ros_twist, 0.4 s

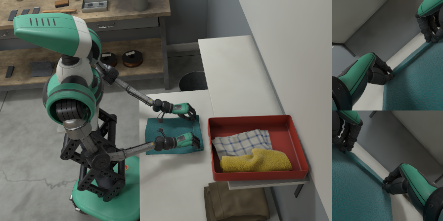R 551 -106 808, 63 4 -78, 76 18 62, 0, tips 16 37 126, 22 52 126, 3 50 127, -13 47 122, -27 49 109. L 557 68 810, 63 -9 -77, -75 20 -63, 0, tips 16 -35 125, 22 -51 126, 3 -50 126, -13 -47 122, -28 -49 110. Base. Camera 387 -1137 2241, 1 67 -74, 100 -8 -6

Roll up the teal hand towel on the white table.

right_twist: {linear: {x: -0.010, y: 0.005, z: 0.008}, angular: {x: -0.01, y: 0.32, z: -0.04}}
right_gripper: {position: 0.000}
right_thumb: {thumb_x: -0.004, thumb_y: -0.060, thumb_z: 0.014}
right_index: {index_x: 0.003, index_y: 0.048, index_z: 0.009}
right_middle: {middle_x: 0.000, middle_y: 0.047, middle_z: 0.007}
right_ring: {ring_x: -0.003, ring_y: 0.038, ring_z: 0.000}
right_little: {little_x: -0.003, little_y: 0.030, little_z: 0.002}
left_twist: {linear: {x: -0.011, y: -0.004, z: 0.005}, angular: {x: 0.06, y: 0.33, z: 0.04}}
left_gripper: {position: 0.001}
left_thumb: {thumb_x: -0.005, thumb_y: 0.055, thumb_z: 0.011}
left_index: {index_x: 0.003, index_y: -0.055, index_z: 0.014}
left_middle: {middle_x: 0.000, middle_y: -0.044, middle_z: 0.008}
left_ring: {ring_x: -0.003, ring_y: -0.041, ring_z: 0.005}
left_little: {little_x: -0.003, little_y: -0.033, little_z: 0.002}
cmd_vel: {linear: {x: 0.000, y: 0.000}, angular: {z: 0.000}}
